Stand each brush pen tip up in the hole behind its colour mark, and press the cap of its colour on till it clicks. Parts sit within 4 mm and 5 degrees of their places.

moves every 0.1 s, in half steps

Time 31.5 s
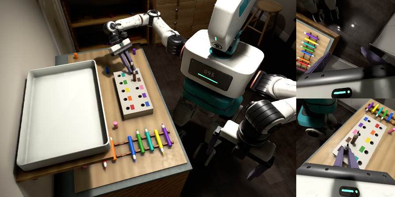C550 R477714479543579456429500429017e508671553 L564666319500600500579500439128e630616349

R500516500
hold
hold
hold
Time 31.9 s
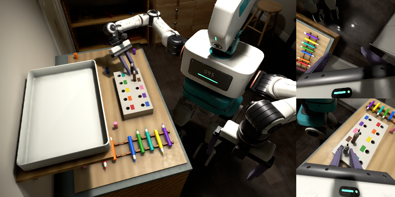C550 R477715479543579457429500429031e508671553 L564666319500600500579500439128e630616349

hold
hold
hold
hold
hold
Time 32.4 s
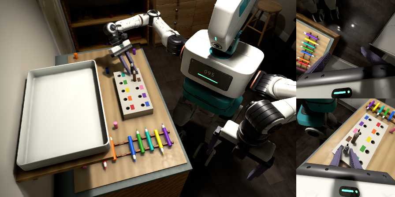C550 R477715479543579457429500429031e508671553 L564666319500600500579500439128e630616349

hold
R487470511
R474446522498500500500
R464458519496502502500e488478497
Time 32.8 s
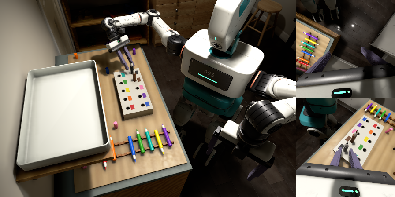C550 R474708482543579456429499429031e507671552 L564666319500600500579500439128e630616349

R459486508496504504500e485478491
R457504492496504504500
R459512474494504505500
R465516451494504503500
